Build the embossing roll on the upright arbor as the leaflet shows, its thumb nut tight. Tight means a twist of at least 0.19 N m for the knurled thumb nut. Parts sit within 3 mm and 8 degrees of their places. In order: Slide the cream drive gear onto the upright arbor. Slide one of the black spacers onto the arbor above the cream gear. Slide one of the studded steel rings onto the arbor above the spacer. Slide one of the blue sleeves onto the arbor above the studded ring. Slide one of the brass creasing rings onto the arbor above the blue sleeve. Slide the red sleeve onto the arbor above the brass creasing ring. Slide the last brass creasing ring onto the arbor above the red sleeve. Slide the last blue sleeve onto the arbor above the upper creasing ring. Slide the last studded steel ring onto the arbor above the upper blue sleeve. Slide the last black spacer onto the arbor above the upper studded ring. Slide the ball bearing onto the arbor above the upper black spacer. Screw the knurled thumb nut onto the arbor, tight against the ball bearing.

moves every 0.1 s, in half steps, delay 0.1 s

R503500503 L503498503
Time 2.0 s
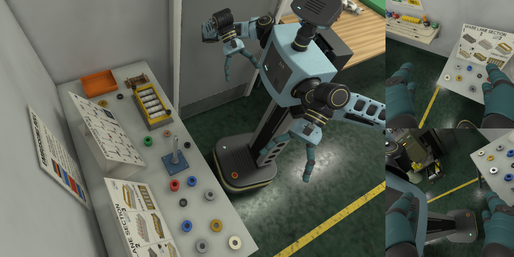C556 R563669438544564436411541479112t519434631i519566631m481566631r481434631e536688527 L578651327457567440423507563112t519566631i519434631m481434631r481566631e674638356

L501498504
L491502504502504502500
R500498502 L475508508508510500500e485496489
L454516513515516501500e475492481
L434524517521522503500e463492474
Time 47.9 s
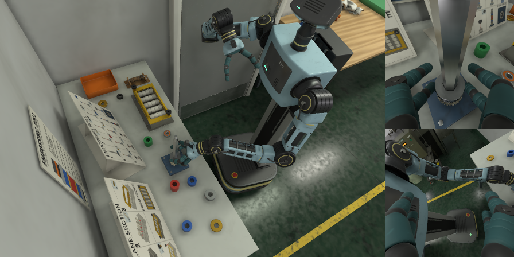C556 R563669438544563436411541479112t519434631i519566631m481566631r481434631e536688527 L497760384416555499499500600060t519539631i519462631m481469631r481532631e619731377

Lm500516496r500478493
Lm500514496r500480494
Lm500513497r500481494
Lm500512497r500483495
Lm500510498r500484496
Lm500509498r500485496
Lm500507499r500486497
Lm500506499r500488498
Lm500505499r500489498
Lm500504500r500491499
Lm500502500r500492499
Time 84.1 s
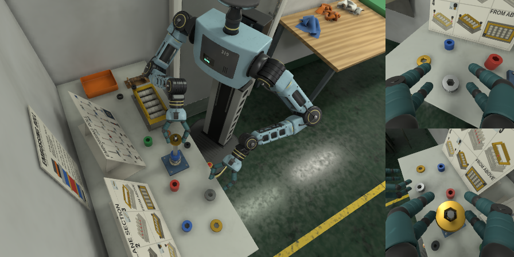C556 R498716382503571429400500495047t519468631i519531631m481534631r481468631e467716480 L548750349448556435422500563059t519538631i519462631m481463631r481537631e645707415

R506496499500490498500m500470491
R506496499500490498500r500524494
Rm500469491
hold
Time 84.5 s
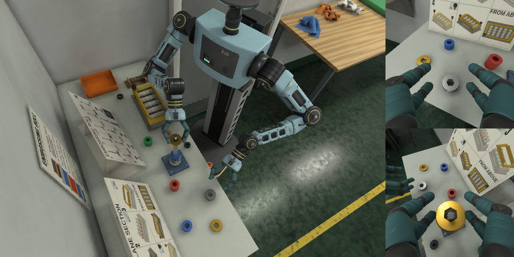C556 R498716382507571430401500490047t519468631i519531631m481534631r481469631e466716480 L548750349448556435422500563059t519538631i519462631m481463631r481537631e645707416

hold
Rm500468490
R508500500498498500500
R508502500m500467490
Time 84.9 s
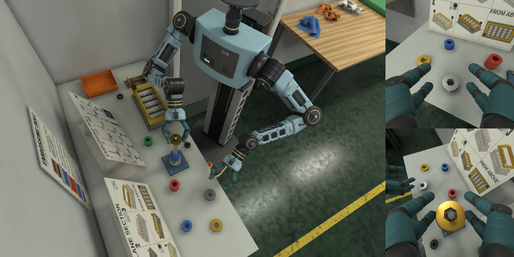C556 R498716382508571430401500489047t519468631i519531631m481534631r481469631e466716480 L548750349448556435422500563059t519538631i519462631m481463631r481537631e645707416

R508504500
R508506498m500467489
R502498502500500500500m500466489
R502498502
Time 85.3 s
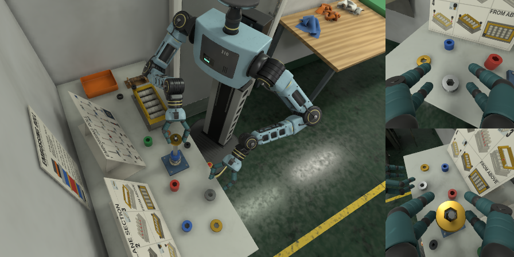C556 R498716382508570429401499488047t519468631i519531631m481534631r481469631e466716480 L548750349448556435422500563059t519538631i519462631m481463631r481537631e645707416

hold
Rm500465489r500524494
hold
Rm500465488
Rm500465488
R504500501500504500500
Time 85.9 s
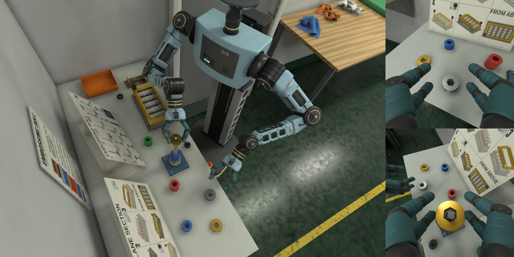C556 R498716382508571430401499488047t519468631i519531631m481533631r481468631e466716480 L548750349448556435422500563059t519538631i519462631m481463631r481537631e645707416

R504500501500506498500
R504498501500510498500m500464488
R504498501500512498500
R504498501500512498500
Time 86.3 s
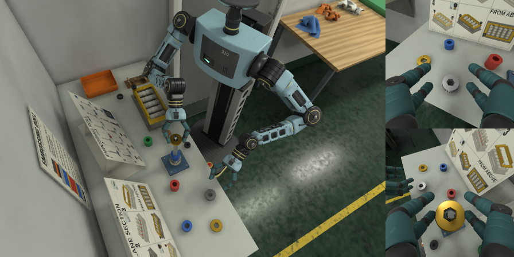C556 R498716382504571429400499494047t519468631i519531631m481533631r481468631e466716480 L548750349448556435422500563059t519538631i519462631m481463631r481537631e645707416

R504498501500512498500m500464487r500525493
R504498499500512500500
R504498499500512500500r500526493
R504498499500512498500
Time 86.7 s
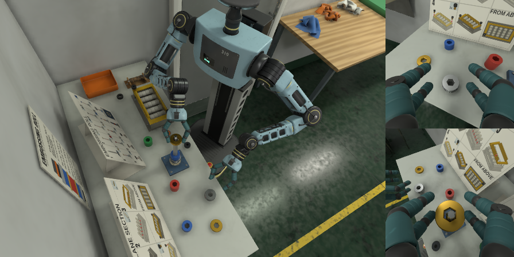C556 R498716382499571429400499501047t519468631i519531631m481532631r481467631e468716479 L548750349448556435422500563059t519538631i519462631m481463631r481537631e645707416

R504498501500512498500m500464487
R504498499500512498500m500463487
R504498499500512500500
R506498499500512500500
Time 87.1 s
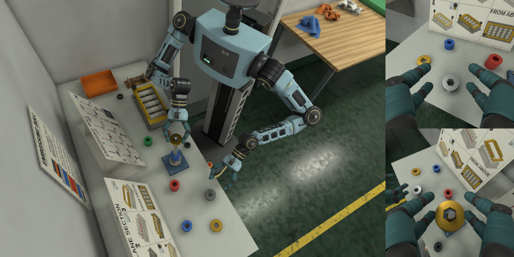C556 R498716382494571430400500508047t519468631i519531631m481532631r481467631e469717478 L548750349448556435422500563059t519538631i519462631m481463631r481537631e645707415

R506498501498510498500r500527492
R506498501498508498500
hold
Rm500462486
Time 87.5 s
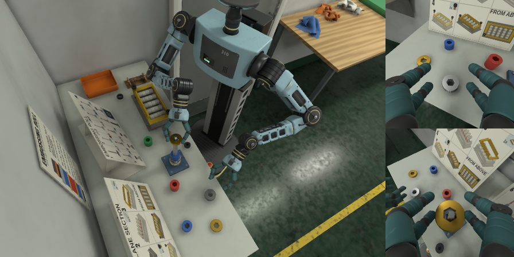C556 R498716382491571430401500513047t519468631i519531631m481533631r481468631e471717477 L548750349448556435422500563059t519538631i519462631m481463631r481537631e645707415

Rr500527492
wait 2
R506502499
R506504499r500528492
R508508498m500461486
R508510498
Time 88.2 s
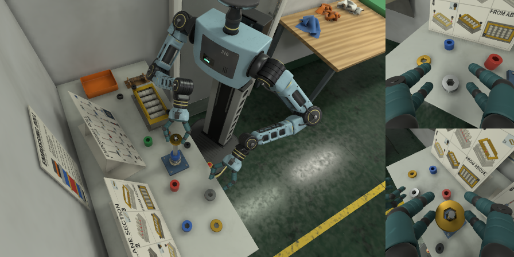C556 R498716382491570430401500513047t519468631i519531631m481533631r481468631e471717477 L548750349448556435422500563059t519538631i519462631m481463631r481537631e645707416

R502500500500500500500r500528491
R504498499
Rm500461485
hold
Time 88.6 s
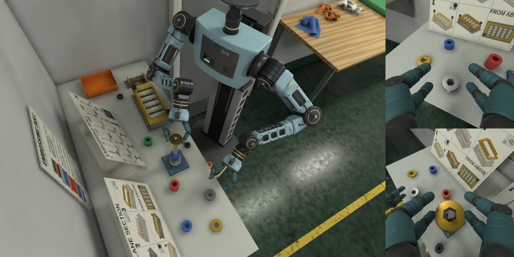C556 R498716382490571430401499513047t519468631i519531631m481532631r481468631e471717477 L548751349448556435422500563059t519538631i519462631m481463631r481537631e645707415

hold
Rr500529491
R506500499500500498500m500461485
R508500498502498498500
R508500498502494498500
R508500498500492498500m500460485r500529491
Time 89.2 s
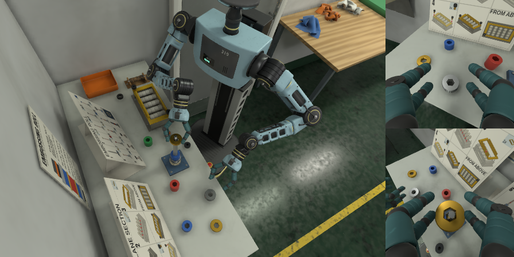C556 R498716382491571430401500512047t519468631i519531631m481533631r481468631e471717477 L548750349448556435422500563059t519538631i519462631m481463631r481537631e645707415

R508498498498490498500
R508498498498490498500
R506498499500490498500
R506500499500490498500r500530491
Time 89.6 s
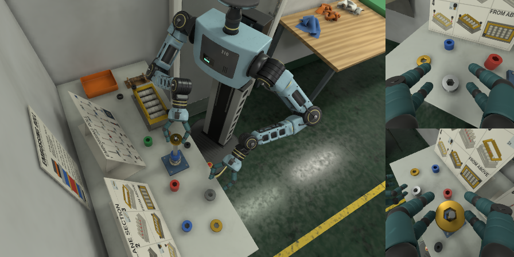C556 R498716382495571430400500507047t519468631i519531631m481533631r481468631e470717478 L548750349448556435422500563059t519538631i519462631m481463631r481537631e645707415

R506500499500488498500
R506500499500488498500
R506498499500488498500
R508498498500490498500
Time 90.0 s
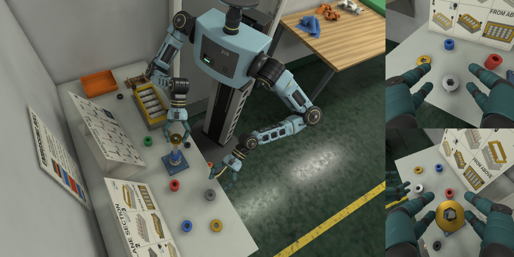C556 R498716382500571430400500500047t519468631i519531631m481533631r481468631e468716478 L548750349448556435422500563059t519538631i519462631m481463631r481537631e645707415

R508500498500490498500
R508500498498490498500
R508500498498488498500
R507500496500488498500
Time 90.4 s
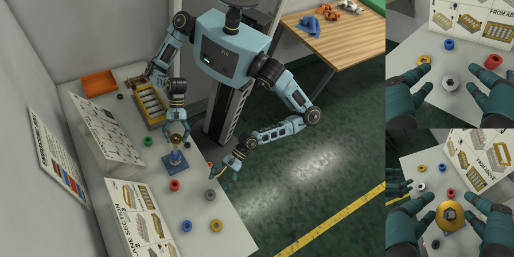C556 R498716382505571430400500494047t519468631i519531631m481533631r481468631e467716479 L548750349448556435422500563059t519538631i519462631m481463631r481537631e645707415

R507500496500488498500r500531491
R507500496500490498500
R507500496500490498500
R507500496500488498500
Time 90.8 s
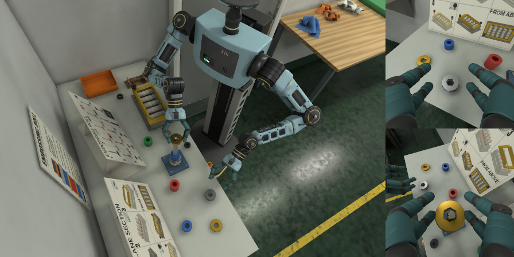C556 R498716382509571430401500487047t519468631i519531631m481533631r481468631e466716480 L548750349448556435422500563059t519538631i519462631m481463631r481537631e645707415

R507500496500488498500r500531490
R507500496498488498500
R507500496498490498500
R507500496500492498500r500532490
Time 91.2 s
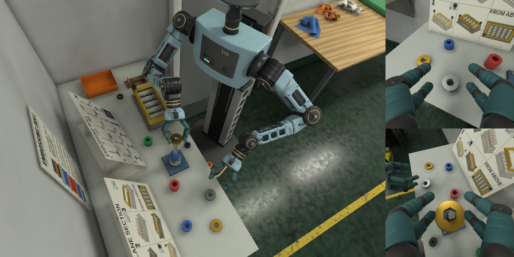C556 R499715382514571431402500480047t519468631i519531631m481532631r481468631e465716480 L548750349448556435422500563059t519538631i519462631m481463631r481537631e645707415

hold
hold
hold
hold
R507504494498498498500
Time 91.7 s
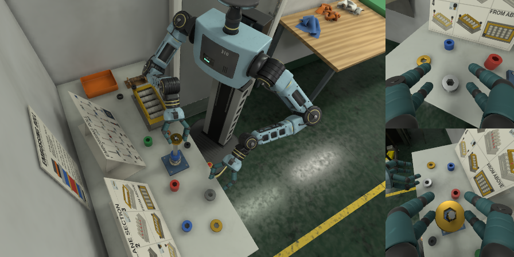C556 R499715382516571432403500478047t519468631i519531631m481532631r481468631e465715480 L548750349448556435422500563059t519538631i519462631m481463631r481537631e645707415

R507508494
R507510494498498498500
R507512494r500533490
R503500497500500500500
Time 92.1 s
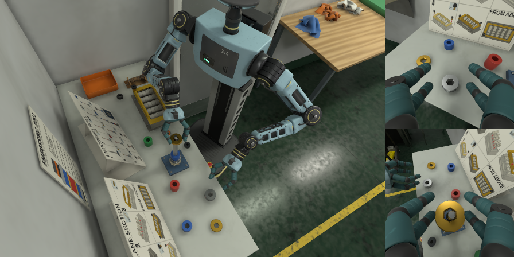C556 R499716382516570431403500477047t519468631i519531631m481533631r481468631e465716481 L548750349448556435422500563059t519538631i519462631m481463631r481537631e645707415

hold
hold
R504500499
hold
hold
